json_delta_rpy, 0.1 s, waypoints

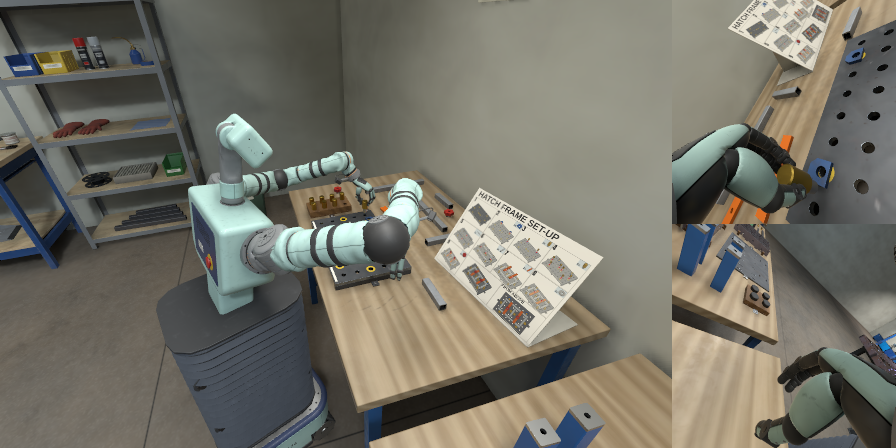R 361 -380 169, 0 0 -100, -82 -58 0, 45, tips 12 10 104, 18 68 105, 3 68 106. L 624 93 79, 0 1 -100, -64 77 1, 17, tips 13 -23 104, 18 -53 105, 3 -52 105. Base. Camera -138 -854 762, 45 71 -54, 82 -57 -5

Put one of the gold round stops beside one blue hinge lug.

{"right": {"position": {"x": 0.4, "y": 0.6, "z": 0.8}, "grip": 0.58, "thumb": {"thumb_x": 0.0, "thumb_y": -0.6, "thumb_z": 0.0}, "index": {"index_x": 0.0, "index_y": 0.1, "index_z": 0.0}, "middle": {"middle_x": 0.1, "middle_y": 1.5, "middle_z": 0.0}}, "left": {"position": {"x": -1.0, "y": -26.1, "z": -12.9}, "rotation": {"roll": -0.6, "pitch": -0.5, "yaw": -0.1}, "grip": 0.04, "thumb": {"thumb_x": 1.0, "thumb_y": -11.8, "thumb_z": -3.0}, "index": {"index_x": -0.2, "index_y": 8.6, "index_z": -2.9}, "middle": {"middle_x": 0.3, "middle_y": 3.4, "middle_z": -1.2}}, "base": {"forward": 0.0, "left": -0.1, "turn_left": 0.0}}
